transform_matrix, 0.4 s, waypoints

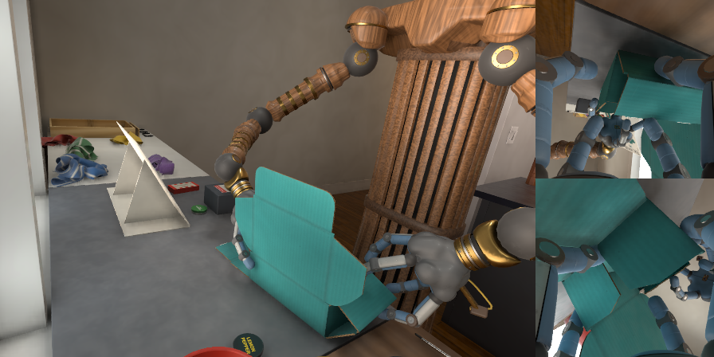R 609 58 918, -12 81 -57, -9 56 82, 83, tips 0 -43 179, 90 3 179, 0 60 179, -91 -1 180. L 510 291 945, 20 -67 -71, 39 72 -57, 96, tips 0 60 180, 55 0 179, 0 -55 179, -56 -6 179. Base. Camera 1061 598 1323, -57 -77 -29, -82 56 11
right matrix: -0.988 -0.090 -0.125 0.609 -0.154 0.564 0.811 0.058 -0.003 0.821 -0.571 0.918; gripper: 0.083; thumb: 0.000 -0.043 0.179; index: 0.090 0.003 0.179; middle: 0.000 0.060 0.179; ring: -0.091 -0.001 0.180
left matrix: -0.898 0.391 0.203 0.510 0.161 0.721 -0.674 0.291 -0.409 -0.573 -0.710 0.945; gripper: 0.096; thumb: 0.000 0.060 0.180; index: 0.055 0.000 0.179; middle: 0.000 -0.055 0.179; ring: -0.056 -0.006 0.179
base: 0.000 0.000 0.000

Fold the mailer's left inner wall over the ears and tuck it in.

right matrix: -0.989 -0.086 -0.120 0.610 -0.148 0.565 0.812 0.057 -0.002 0.821 -0.571 0.918; gripper: 0.082; thumb: 0.000 -0.042 0.179; index: 0.091 -0.004 0.179; ring: -0.089 0.000 0.179
left matrix: -0.900 0.387 0.201 0.528 0.158 0.719 -0.677 0.319 -0.407 -0.578 -0.708 0.980; gripper: 0.090; thumb: 0.000 0.053 0.178; ring: -0.054 0.000 0.179
base: 0.000 0.000 0.001
